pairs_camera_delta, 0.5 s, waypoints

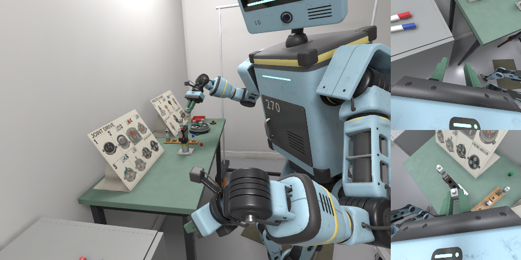R -43 -111 1300, -40 89 -23, -73 -16 67, 14. L 5 218 532, -41 53 74, 75 -27 61, 41. Base. Camera 1354, -7 -94 -33

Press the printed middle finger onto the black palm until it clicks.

R: position x=+16 y=+2 z=-70 rotation rx=-7.9 ry=-29.9 rz=-5.5 grip=-14 | L: position x=+0 y=+1 z=+1 rotation rx=+0.0 ry=+0.0 rz=-0.1 | base forward=+0 left=+0 turn_left=+0.0
